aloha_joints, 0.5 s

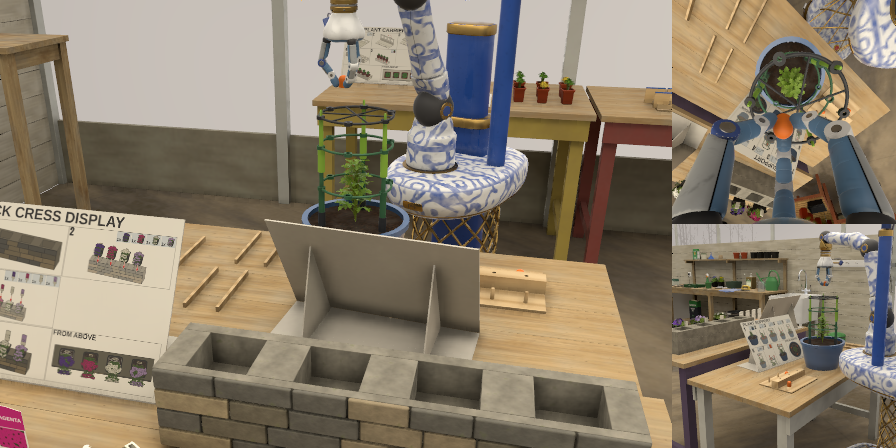R joints 18 15 23 70 -5 97 -116, 491 -10 483, -1 1 -100, -48 88 1, 15, tips 0 -17 146, 14 8 146, -12 7 145. Torso joints 483. Base. Camera 1744 838 769, -76 -53 -39, -57 82 0
[0.322, 0.256, 0.395, 1.215, -0.091, 1.697, -2.021, 0.10, 0.000, -0.017, 0.146, 0.014, 0.008, 0.146, -0.012, 0.007, 0.145, 0.483, 0.000, 0.000, 0.000]

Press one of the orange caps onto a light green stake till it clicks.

[0.307, 0.416, 0.366, 1.087, -0.143, 1.662, -1.991, 0.00, 0.000, -0.004, 0.140, -0.001, -0.003, 0.137, 0.001, -0.002, 0.138, 0.483, 0.000, 0.000, 0.000]
